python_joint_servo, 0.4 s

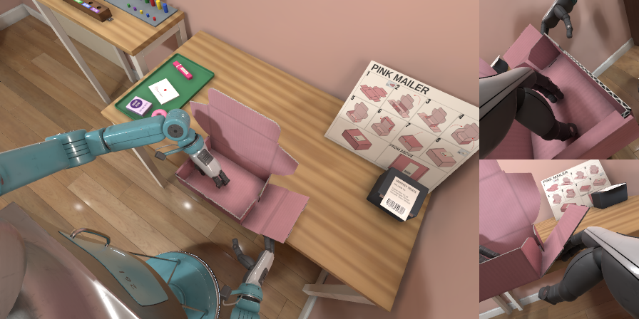R joints -29 23 -10 120 9 -6 74, 365 -163 822, 48 77 -42, 87 -49 9, 63, tips 15 7 124, 20 85 125, 4 86 125. L joints 46 22 -50 90 69 -72 -47, 449 37 818, 1 -1 -100, 2 100 -1, 52, tips 15 -14 124, 21 -80 125, 4 -83 125. Torso joints 303. Base. Camera 240 -197 1553, 38 24 -89, 57 -82 2
right.servo_j([-0.499, 0.406, -0.177, 2.095, 0.154, -0.109, 1.283])
right.gripper.move(0.063)
right.move_thumb(0.015, 0.007, 0.124)
right.move_index(0.020, 0.085, 0.125)
right.move_middle(0.004, 0.086, 0.125)
left.servo_j([0.797, 0.380, -0.881, 1.567, 1.198, -1.265, -0.816])
left.gripper.move(0.052)
left.move_thumb(0.015, -0.014, 0.124)
left.move_index(0.021, -0.080, 0.125)
left.move_middle(0.004, -0.083, 0.125)
torso.move(0.303)
base.move(0.000, 0.000, 0.000)

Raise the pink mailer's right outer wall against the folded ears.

right.servo_j([-0.489, 0.415, -0.179, 2.099, 0.142, -0.115, 1.269])
right.move_thumb(0.015, 0.008, 0.124)
right.move_index(0.021, 0.085, 0.125)
right.move_middle(0.004, 0.085, 0.125)
left.servo_j([0.786, 0.381, -0.881, 1.557, 1.201, -1.255, -0.831])
left.gripper.move(0.059)
left.move_thumb(0.015, -0.010, 0.124)
left.move_index(0.021, -0.084, 0.125)
left.move_middle(0.004, -0.084, 0.125)
